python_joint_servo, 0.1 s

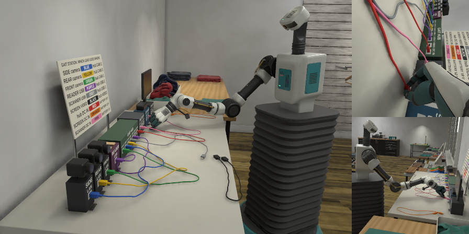R joints 39 11 72 15 -53 -63, 697 -343 814, 46 -48 -75, 72 69 0, 0, tips 15 35 124, 16 58 126, 6 44 74, -10 40 66, -21 39 59. Torso joints 283. Base. Camera 1192 1078 1325, -39 -88 -28, -92 40 2
arm.servo_j([0.689, 0.191, 1.251, 0.269, -0.931, -1.104])
arm.gripper.move(0.000)
arm.move_thumb(0.015, 0.035, 0.124)
arm.move_index(0.016, 0.058, 0.126)
arm.move_middle(0.006, 0.044, 0.074)
arm.move_ring(-0.010, 0.040, 0.066)
arm.move_little(-0.021, 0.039, 0.059)
torso.move(0.283)
base.move(0.000, 0.000, 0.000)

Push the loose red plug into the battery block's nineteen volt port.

arm.servo_j([0.687, 0.192, 1.254, 0.271, -0.935, -1.110])
arm.move_thumb(0.019, 0.064, 0.112)
arm.move_index(0.022, 0.028, 0.111)
arm.move_middle(0.006, 0.043, 0.071)
arm.move_ring(-0.010, 0.040, 0.063)
arm.move_little(-0.021, 0.039, 0.057)
